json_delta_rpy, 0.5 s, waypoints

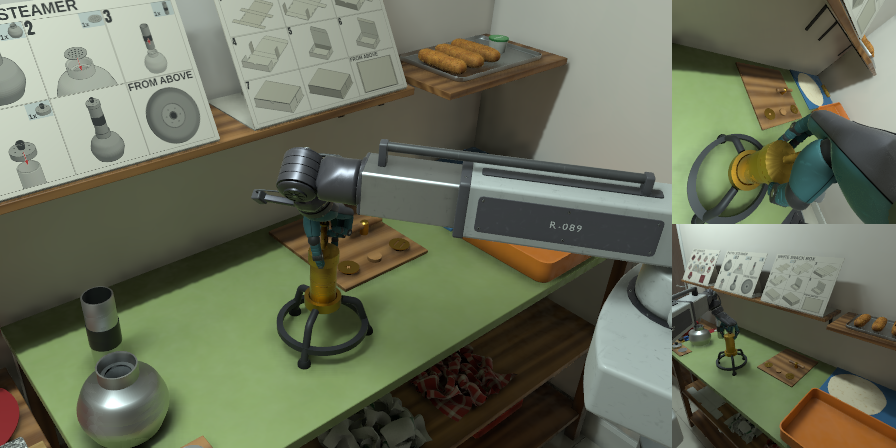R 632 137 1002, -13 3 -99, 27 -96 -7, 50, tips 10 14 122, 25 79 123, 7 80 123, -8 29 64, -17 31 56. Base. Camera 21 998 1709, 48 -71 -52, -82 -58 3

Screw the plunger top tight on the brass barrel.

{"arm": {"position": {"x": -1.0, "y": 0.5, "z": -1.6}, "rotation": {"roll": 0.0, "pitch": 0.4, "yaw": -1.4}, "grip": 0.56, "thumb": {"thumb_x": -0.2, "thumb_y": -0.2, "thumb_z": 0.1}, "index": {"index_x": 0.1, "index_y": 1.5, "index_z": 0.0}, "middle": {"middle_x": 0.4, "middle_y": 0.4, "middle_z": 0.1}, "ring": {"ring_x": -0.4, "ring_y": 0.0, "ring_z": 0.4}, "little": {"little_x": 0.5, "little_y": 0.0, "little_z": 0.6}}, "base": {"forward": 0.4, "left": 0.7, "turn_left": 0.0}}
